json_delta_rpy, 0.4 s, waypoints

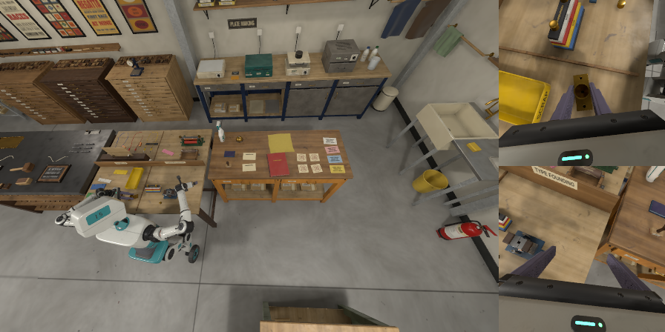R 508 -296 182, 47 22 -86, 42 -91 0, 128. L 345 308 30, 24 -42 -88, -86 -50 0, 37. Base. Camera -9 -1036 1601, 48 14 -86, 18 -98 -6

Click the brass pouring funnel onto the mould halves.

{"right": {"position": {"x": -0.2, "y": -0.1, "z": 0.2}}, "left": {"position": {"x": -1.2, "y": 2.8, "z": 64.5}, "rotation": {"roll": 0.0, "pitch": -0.2, "yaw": 0.0}, "grip": 0.20}}
